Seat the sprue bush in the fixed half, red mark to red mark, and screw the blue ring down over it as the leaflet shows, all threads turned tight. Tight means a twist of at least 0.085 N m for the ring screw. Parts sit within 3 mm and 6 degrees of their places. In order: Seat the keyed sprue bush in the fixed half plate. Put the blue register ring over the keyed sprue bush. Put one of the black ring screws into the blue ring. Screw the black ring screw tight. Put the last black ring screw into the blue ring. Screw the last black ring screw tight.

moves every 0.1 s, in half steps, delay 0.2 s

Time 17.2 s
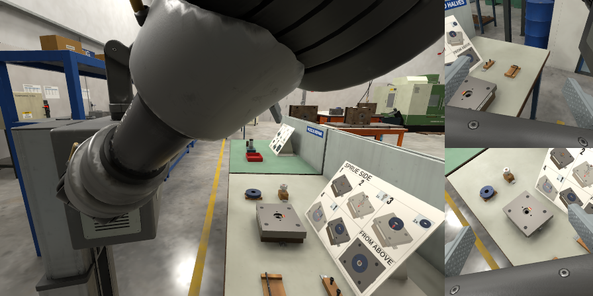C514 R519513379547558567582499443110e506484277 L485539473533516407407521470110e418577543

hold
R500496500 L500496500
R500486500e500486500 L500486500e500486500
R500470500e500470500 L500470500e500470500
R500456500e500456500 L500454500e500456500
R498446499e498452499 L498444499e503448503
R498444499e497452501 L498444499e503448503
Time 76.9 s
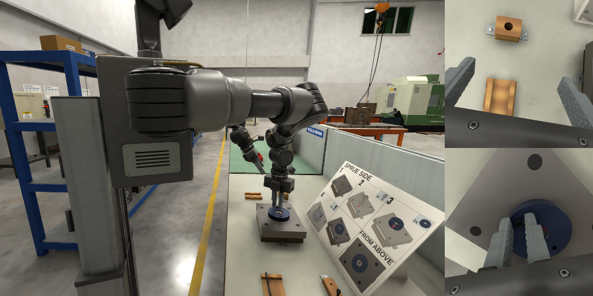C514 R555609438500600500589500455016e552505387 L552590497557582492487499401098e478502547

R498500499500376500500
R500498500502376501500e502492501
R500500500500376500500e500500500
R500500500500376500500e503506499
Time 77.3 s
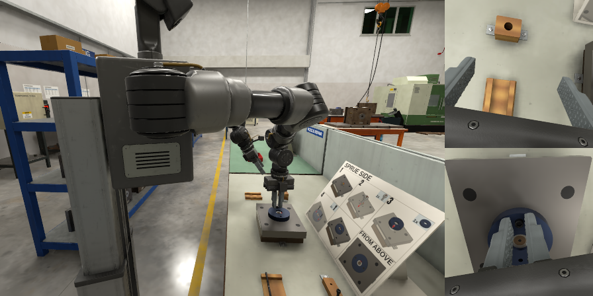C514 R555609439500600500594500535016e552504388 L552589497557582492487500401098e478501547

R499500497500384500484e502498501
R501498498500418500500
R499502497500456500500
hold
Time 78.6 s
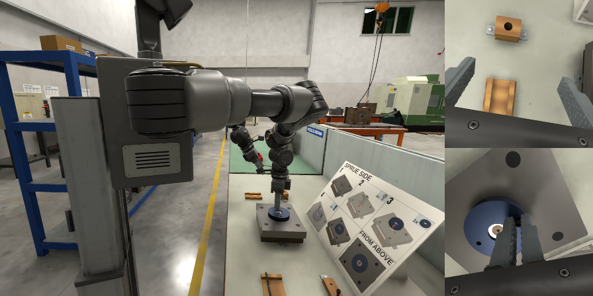C514 R555609438500600500554500584008e552505387 L552589497557582492487500401098e478501547

R499500502502624501500
R499500502500624500500
R499500502502622501500
R499500502502622501500
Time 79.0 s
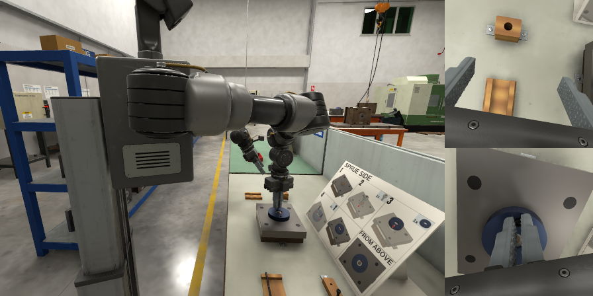C514 R555609438500600500598500518008e553512384 L552589497557582492487500401098e478501547

R499500502502622501500e502522490
R499500502500624500500
R499500502500622500500e499502497
R499500502500624500500e499500502
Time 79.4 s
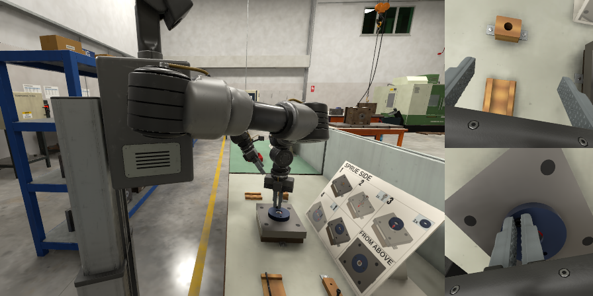C514 R555609438500600500581500441008e554517383 L552589497557582492487500401098e478501547

R499500502500622500500e499496502
R500500500500622500500e501500498
R500500500500620500500e500506500
R500500500500620500500e500500500
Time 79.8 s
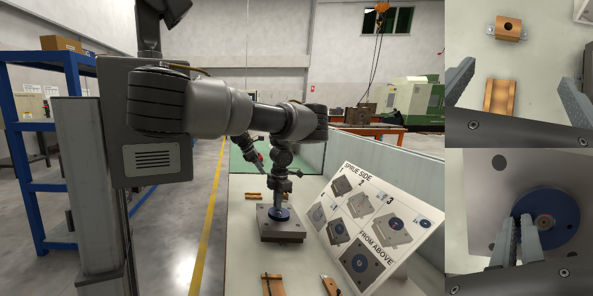C514 R555609438500600500511500401008e554517383 L552589497557582492487500401098e478501547

R500500500500622500500e500502500
R500500500500622500500e500498500
R500500500500622500500e500498500
R500500500500620500500e500498500
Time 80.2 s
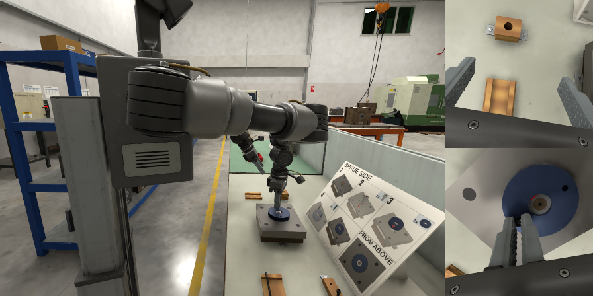C514 R555609438500600500435500424008e554517382 L552590497557582492487500401098e478501547

R500500500500622500500e500500500
R500500500500616500500e500502500
R500500500500578500500
R500500500500536500500
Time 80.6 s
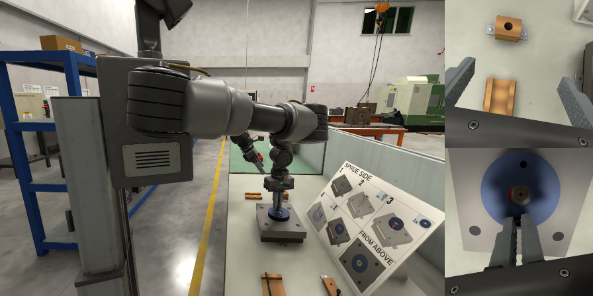C514 R555609438500600500400500493008e554517383 L552589497557582492487500401098e478501547

hold
hold
R500500500500526500500
R500500500500548500510e500494500
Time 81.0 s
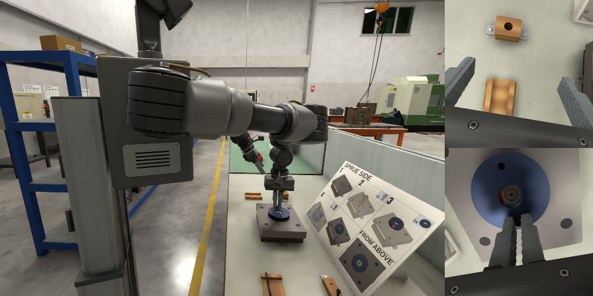C514 R555609438500600500400500509008e553517383 L552589497557582492487500401098e478501547

R500500500500548500509
R500500500500530500500
R498500499500514500500
hold
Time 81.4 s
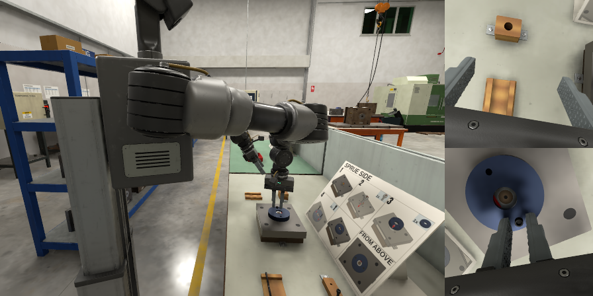C514 R555609439500600500406500534017e553517383 L552589497557582492487500401098e478501547

hold
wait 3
R500490500500500500505
R502478496500496500500e506478492
R507470475500480500500e518456475
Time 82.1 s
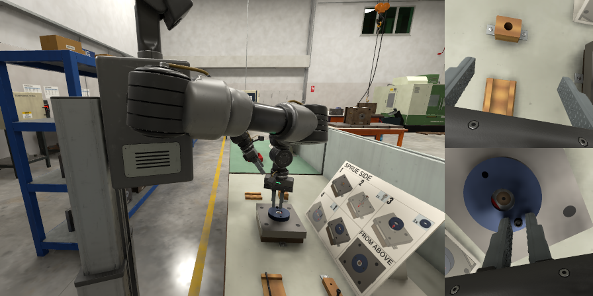C514 R555609438500600500407500536017e554517383 L552589497557582492487500401098e478501547

R510472448500460500500e528446456
R517482416500438500500e538454429
R521496391500420500500e540466404
R524506380500406500500e538480394
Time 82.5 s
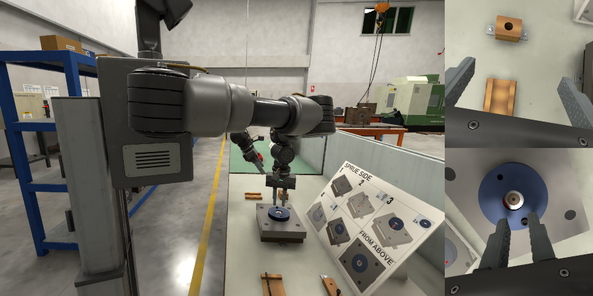C514 R556604432500600500402500520022e558508375 L552589497557582492487499401098e478501547

R525508378499398502500
R525506382499394502500
R523508388500392500500
R521510391500392500500
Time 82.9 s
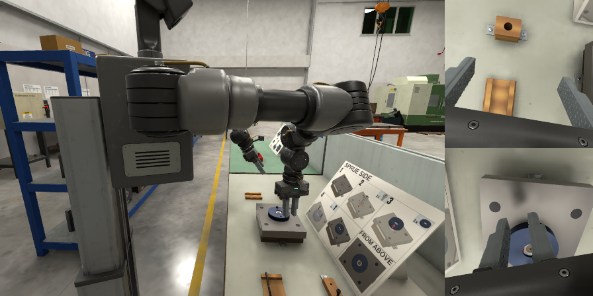C514 R561605409500600500410500457022e565504354 L552589497557582492487500401098e479501547

R523512392500392500500
R523516388500392500500
R524518386500394500500e497506396
R524522386500402500500e490528389
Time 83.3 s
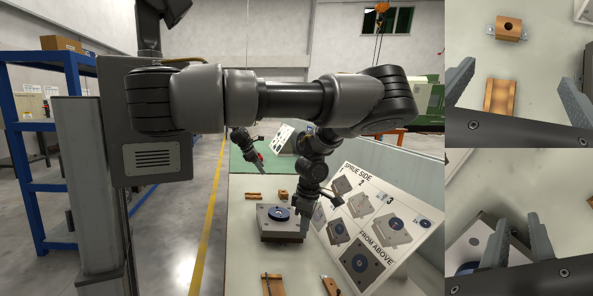C514 R566607388500600500461500408022e566501336 L552589497557582492487499401098e478501547

R524526386500408500500e483532388
R521528396500424500500e482524407 Le500500500
R516524413500442500500e480522421
R512518442498462499500e485518450
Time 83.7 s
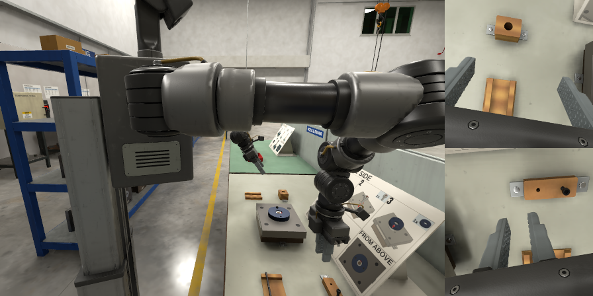C514 R570611366500600501524501403022e564505315 L552589497557582492487500401098e478501547

R508512462498478499500
R505504485500490500500
R501502494500496500500
hold
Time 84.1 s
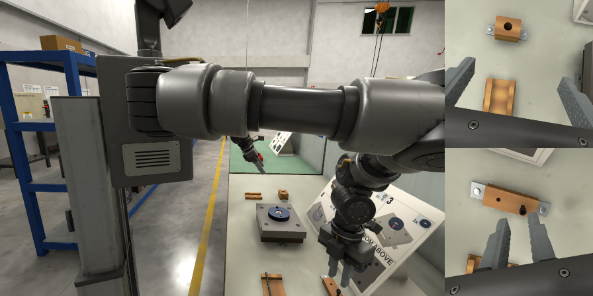C514 R573615355500600500546500411022e561508308 L552589497557582492487500401098e479501547

hold
R500510500500500500497
R502520501500500500495
R502530501
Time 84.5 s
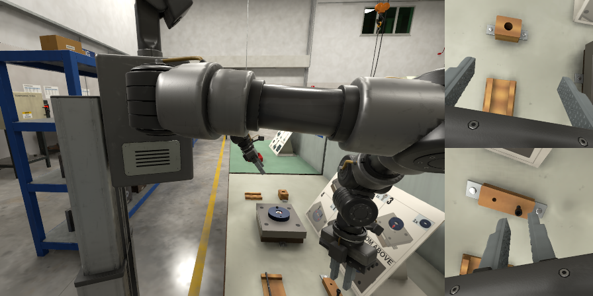C514 R573615355500600500547500412022e561508308 L552589497557582492487500401098e479501547

R501530503
R499526502
R500520500
hold
